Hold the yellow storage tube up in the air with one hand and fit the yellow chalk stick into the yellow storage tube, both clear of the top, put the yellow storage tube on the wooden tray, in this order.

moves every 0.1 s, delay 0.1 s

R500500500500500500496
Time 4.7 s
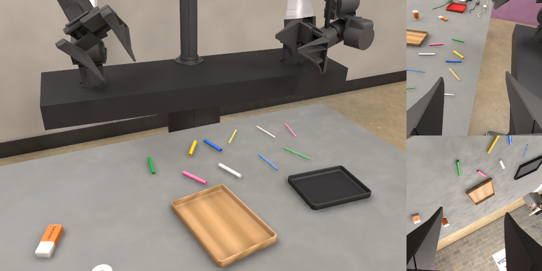C529 R455566447550563441585452521075 L550564488418524449445487582075

R501501500 L499501499499501499500
R503503500501501501497 L498503498497504496500
R505505499 L496506496494507492500
R508508499502502501496 L494508493490510489483
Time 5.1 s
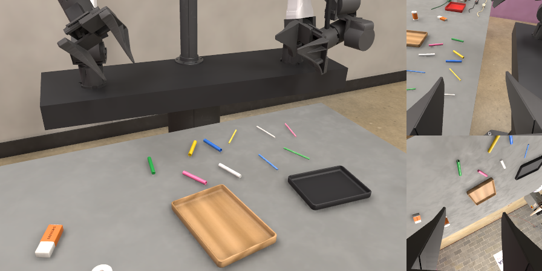C529 R456566447549564441586453521068 L550565488417525450447490584075

R509510499503502502500 L492509493489512487500
R510511499503502502497 L491510493489513487483
R510511498503502502500 L491511494488513486500
R511512498503502502496 L491512495488513486483
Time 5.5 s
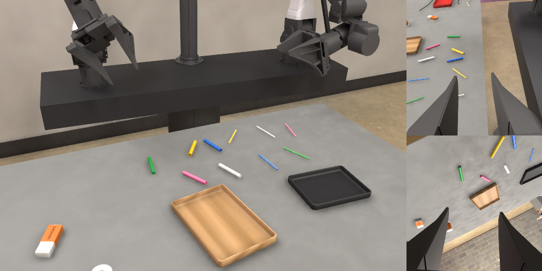C529 R459569446546566441587454517061 L547568485415532459460510591041

R511511499503501502500 L492512494488513486500
R511511499503501502497 L491511493489513486500
R510511499503502502500 L491511492489513486500
R510511498503502502496 L491511493488513486500
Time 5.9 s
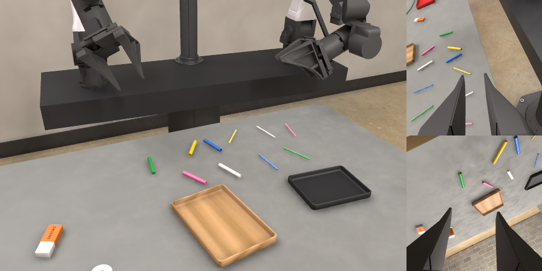C529 R463573445543570443589455513054 L544573482415542467478529593024

R509511498503502502500 L492511493488513486500
R509510498503502502497 L491511493488513487500
R509510499503502502500 L491511492489514487500
R510509499503502501496 L492512493489514486500
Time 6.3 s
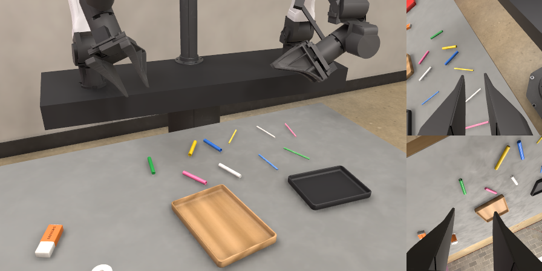C529 R467577445540573444590457509047 L540576479418551473499546589024

R510508498503502501500 L493512493489513486500
R510508497502502502497 L492511494489513486500
R510507497502502502500 L492511495490513486500
R510507497502502502496 L491511495490513486500
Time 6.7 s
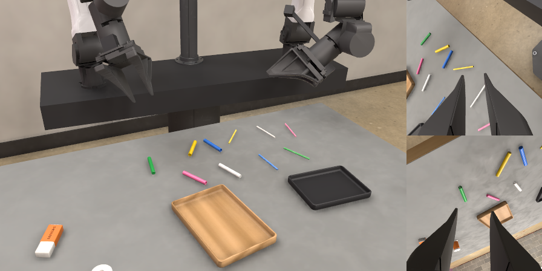C529 R470581444537576446591459505040 L538581475425562477523557579024

R511507497502502501500 L491511495490513486500
R512507497502502501497 L491511494490513487500
R511507497503502501500 L493510493489513487500
R511507497503502502496 L493510492489513486500
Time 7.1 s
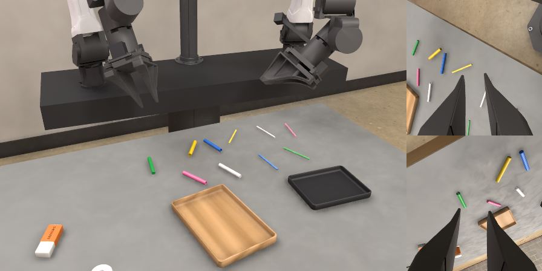C529 R474584444534578448592461501033 L534584473433571480545561565024

R510508497502502502500 L493510491488513486500
R511509498502502502496 L493511490488513486500
R510508497502502502500 L494511490488513487500
R511508497502502501500 L493510491488513487500
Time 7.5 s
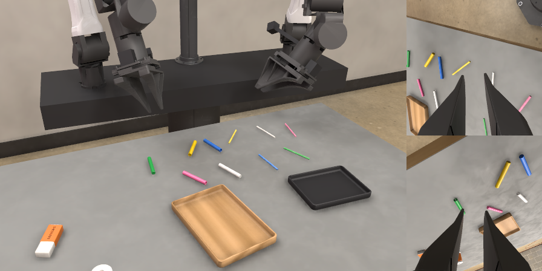C529 R478588443530581450593464497025 L532588470443579479565560547024

R511507497502502501500 L493509491488513486500
R512508498503502502500 L492509491488513486500
R512507497503502502500 L492510490488512487500
R511508498503502502497 L492511489488512487500
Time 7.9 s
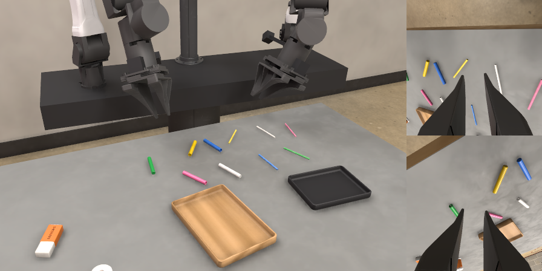C529 R482591442528583452594466494025 L529592467453585475581552526024

R509508498503502502497 L492510489488513486500
R509509498503502502500 L492510489488513486500
R509509498503503502500 L492509489488513487500
R510509499503503502500 L492510488488513487500
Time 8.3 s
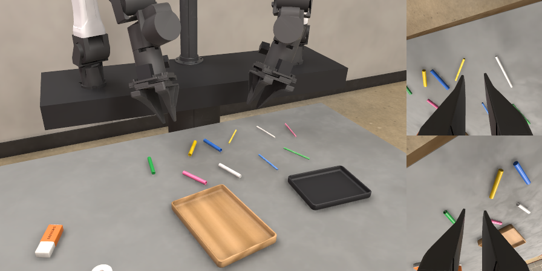C529 R485594441525586455594468490022 L526596463464588469592539505024

R510509499502502503500 L492509488488513487500
R510509499503502503500 L491509488488513487500
R509509499503502503500 L492509489488513487500
R510510499503502502500 L492509489488513487500
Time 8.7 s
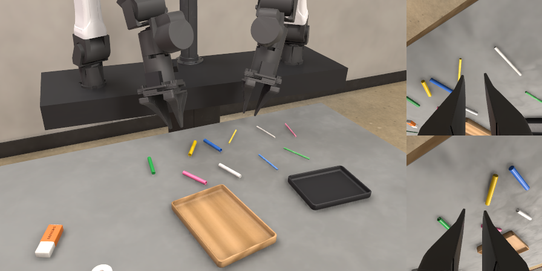C529 R489597441521588457595470486022 L523599460473588461596523485024

R509509499503502502500 L492508490488512487500
R508509499503502502500 L492508491489511488500
R507507499502502502500 L494507494492509491500
R505506500 L496507496494507493500
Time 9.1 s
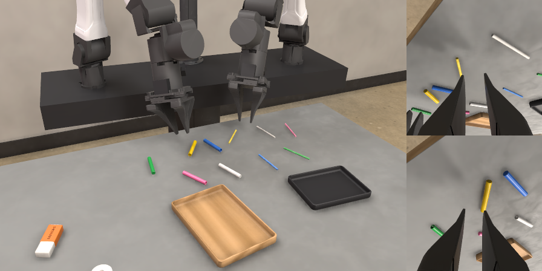C529 R493601440519590460595473483022 L521602456481585451595504469024

R503503500501501501500 L498506498497504495500
hold
L500502500500501499500
hold
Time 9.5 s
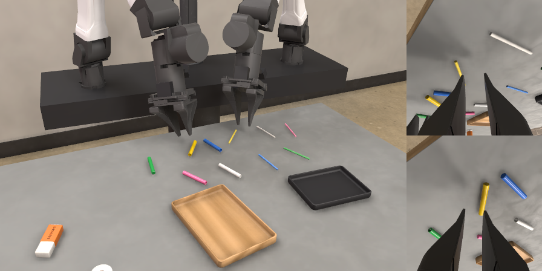C529 R494602440518590460595474482022 L520603455483584449594498465024

hold
R502505499499500500500 L493503496498500501500
R505512498498500499500 L486506490497499504500
R507515497497500498500 L481508487496498506500
R507513497497500498496 L481507488496498506490
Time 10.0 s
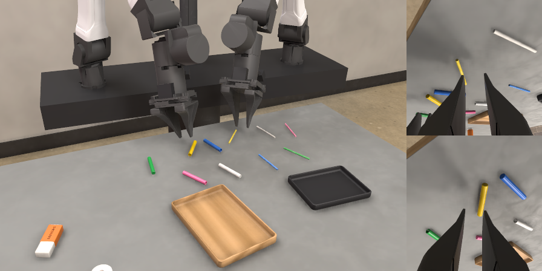C529 R495603440518589459595473483022 L518604454481583448594499465024

R505510497498500498500 L486506493497499505500
R504508499 L493507498499500502500
R502508501 L499508501
R501508501 L500509503501500500500
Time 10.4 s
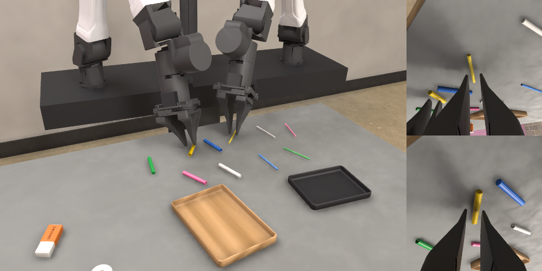C529 R497607438521587456594469484018 L513606450478580444594503466014

R500508501 L500509503
R500508501 L499508503
R499509501
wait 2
L499508503501500500496
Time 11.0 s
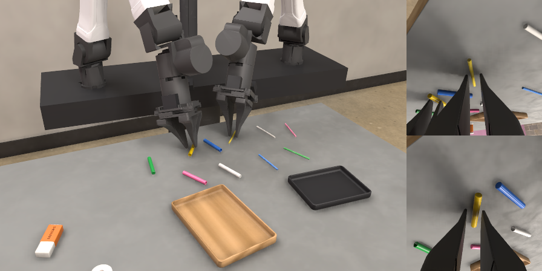C529 R497608438521587456594469484018 L513608451478580444594503467014

hold
hold
hold
L500508503502500500505
hold
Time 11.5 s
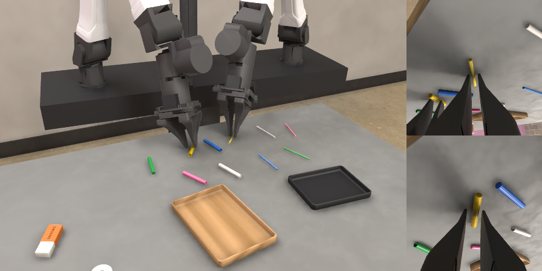C529 R497608438521587456594469484018 L513608451478580444594503467010

hold
L498508503501501500500
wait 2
R500509502500500500489 L498506503502501500492
L499505503
hold
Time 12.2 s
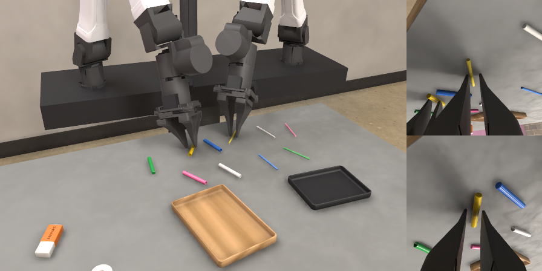C529 R497608438521587456594469484017 L513607450478580444594503467003

hold
hold
L500505503501500500500
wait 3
R501497502 L501495502
R501486503500500499500 L501483501501500501500
R499473506499500495500 L501470498501499504500
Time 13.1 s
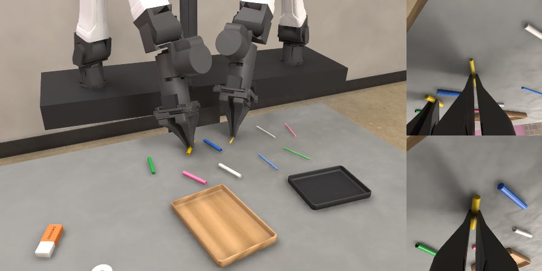C529 R497608439521587456594469484007 L514607450478580444594503467003

R499462507497500490500 L501460493500498508500
R499461512496500485500 L503460488501496513500
R497469518496500482500 L504467487502495517500
R497478522497500481500 L504474487504495518500
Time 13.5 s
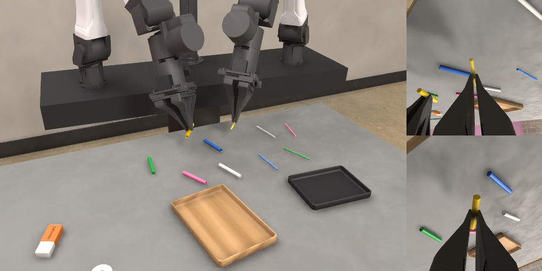C529 R496596442529584454590460485007 L515596449472579445594512469003

R501481524498500482500 L501477486505495518500
R513480525498501484500 L490477482504496517500
R526479528498501486500 L477476478503496515500
R539478532498500488500 L465479474503497513500
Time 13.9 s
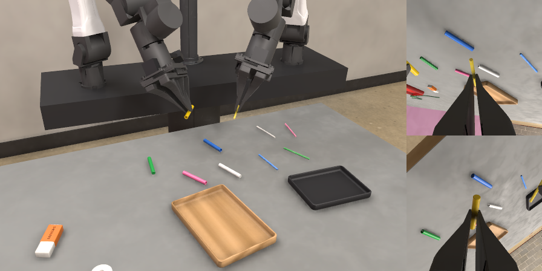C529 R497588450546574451579441486007 L515587444458574447591534476003

R542480532498500490500 L461482474504497510500
R529484520498499493500 L472489490503498506500
R513490505 L488496508
R504495498 L500502516
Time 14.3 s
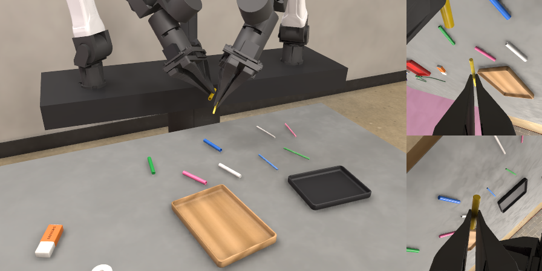C529 R510582461555567449572431487007 L502579435450568446586547480003

R502497497500500499500 L503503513
L502500507
R501498498 L500497503
L499496501499500501500
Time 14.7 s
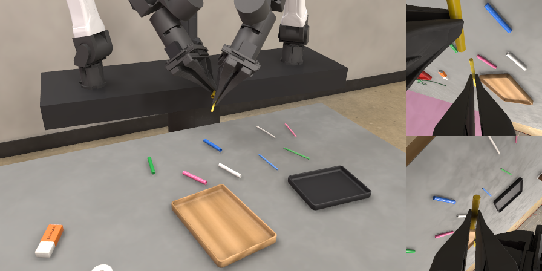C529 R510581461556566450571431488007 L502581440450570448586547481003

hold
L497498501
L492500503499504501500
L488502505498507501500
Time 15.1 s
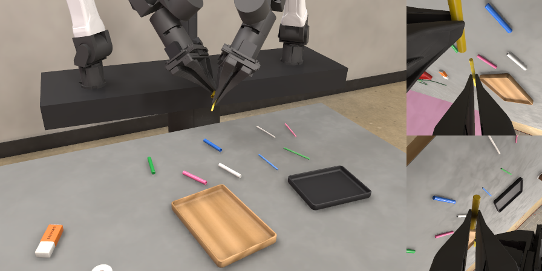C529 R510581461556566449571431488007 L502580440450569448586548481003

L490500506
L495498505499503500500
L499499503499501500500
L500499502
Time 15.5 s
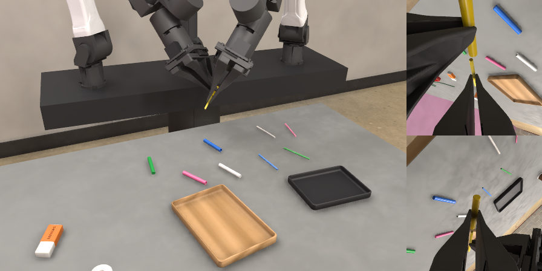C529 R510581461556566449571431488007 L499580441447568450584548475003

hold
hold
L500496501
L500496502
L499497504
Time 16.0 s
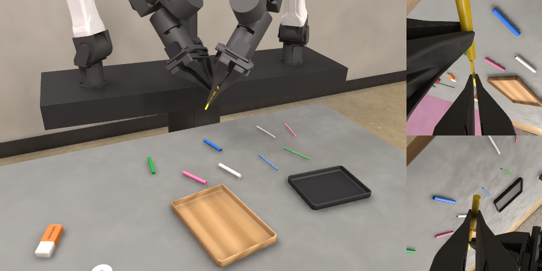C529 R510581461556566449571431488007 L500580441447568450584548475003

L501498504
L500499504
L500499504
L500498504
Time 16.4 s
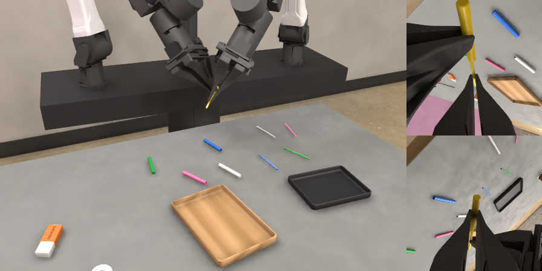C529 R510581461556566449571431488007 L500580443447568450584548475003

L500498505
hold
hold
hold
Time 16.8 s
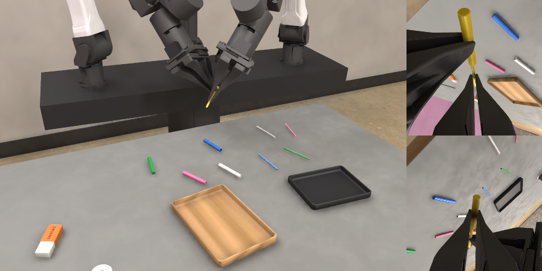C529 R510581461556566449571431488007 L500580444446568450584548475003

L500498505
L501498510
L502498513
L502498513
L502498511
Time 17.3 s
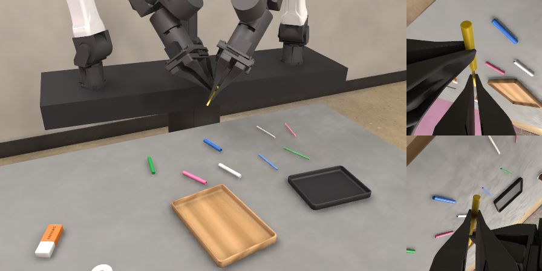C529 R510581461556566449571431488007 L501580447446568450584548475003

L501498509
hold
hold
hold
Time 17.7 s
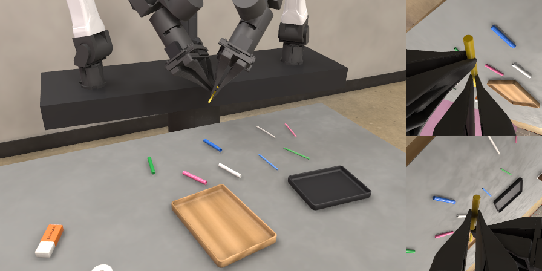C529 R510581461556566450571431488007 L501580450447568450584547475003

L499498502500500501514
hold
hold
hold
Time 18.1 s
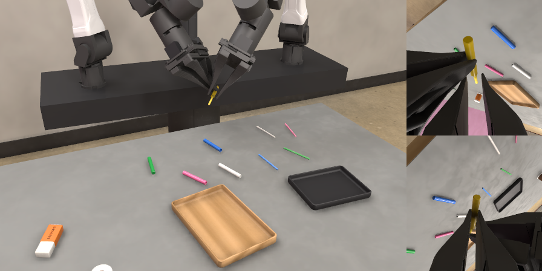C529 R510581461556566450571431488007 L502581450447568450584548475017

L497498497
L495500490
L492502483
L492503481
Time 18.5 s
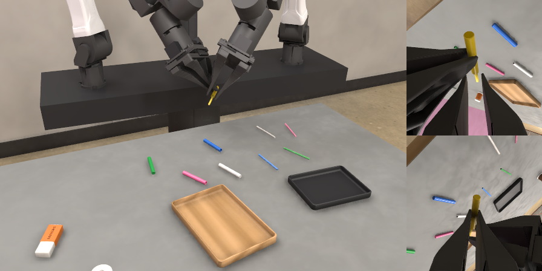C529 R510581461556566450571431488007 L501581448446567449584548475017

L495503485500500500500
L499502492
L501502497
hold
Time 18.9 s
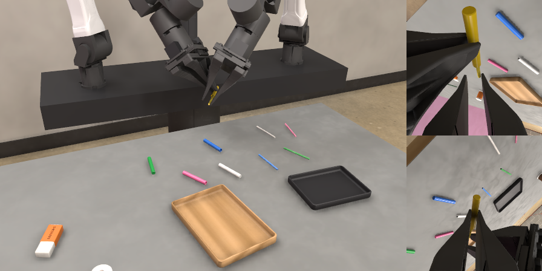C529 R510581461556566450571431488007 L499581443446567449584548474017

hold
L503504500
L506506501
L505507502
hold
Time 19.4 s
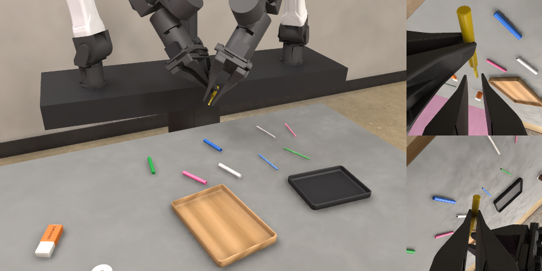C529 R510581461556566450571431488007 L500582443446567449584548475017

hold
hold
L501500500500500500489
hold
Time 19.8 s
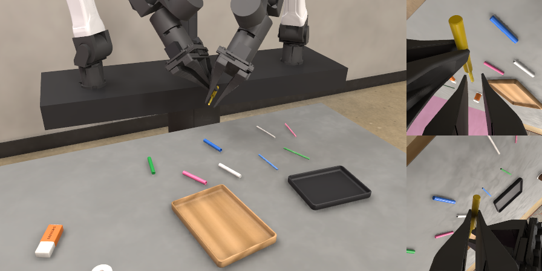C529 R510581461556566450571431488007 L501583443447567449584548475017

hold
hold
hold
hold
L500497507
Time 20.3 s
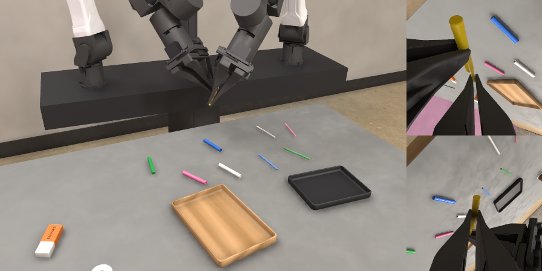C529 R510581461556566450571431488007 L500583443446567449584548475004

L499494514
L502496518499500500500
L503498517
L502498514
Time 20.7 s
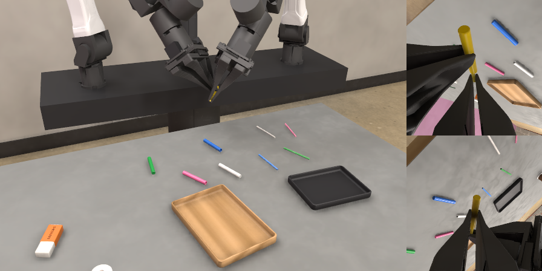C529 R510581461556566450571431488007 L500582447446567449584548475004

L500497509
L500498508
L499499508
hold
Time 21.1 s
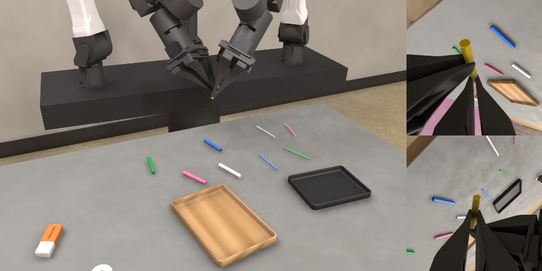C529 R511581461556566450571430488007 L501581450447566448584548475003

L499499507
hold
hold
L498499506502501500517
hold
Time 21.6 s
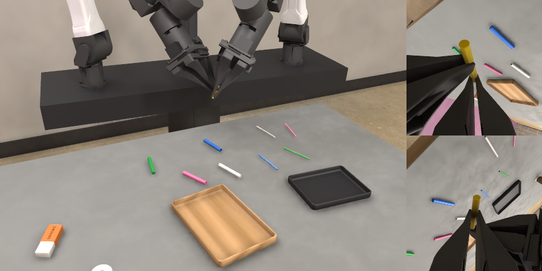C529 R511581461557566451571430488007 L502581450447566447584547475003

hold
L498497505
L498497504
L499494501
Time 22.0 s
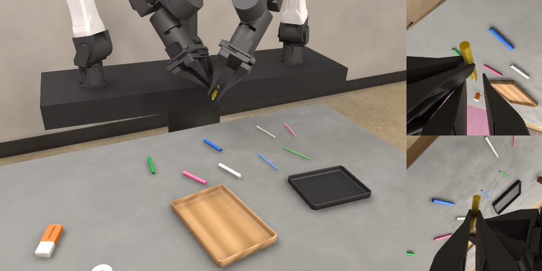C529 R511581461557566451571430488007 L502582450447567448585547475020

L500489498
L500486496
L502486493
L503490494
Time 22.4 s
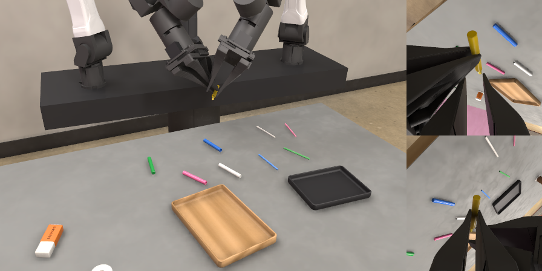C529 R511581461557566451571430488007 L502579450447567449584548475020

hold
hold
hold
L501504491500501500480
L500509484
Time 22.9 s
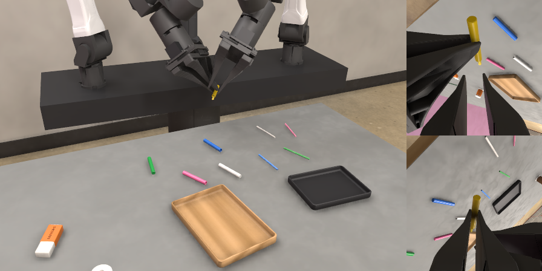C529 R511581461557566451571430488007 L502577448447567449584548475020

L497512486
L494511495
L496506500
L498503502
